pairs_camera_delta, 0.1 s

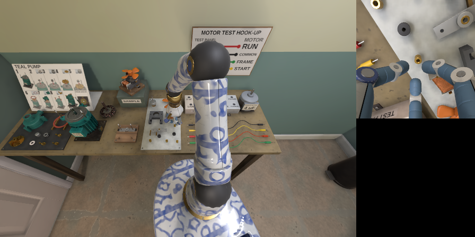R -18 15 839, 0 60 80, -56 -66 50, 22, tips 0 -19 147, 16 9 146, -16 9 146. Camera 1550, 0 -60 -80

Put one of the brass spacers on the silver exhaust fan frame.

position x=-1 y=+2 z=+5 rotation rx=-0.5 ry=+0.5 rz=+1.5 grip=+1 thumb thumb_x=+0 thumb_y=+0 thumb_z=+0 index index_x=+0 index_y=+1 index_z=+1 middle middle_x=+0 middle_y=+1 middle_z=+1
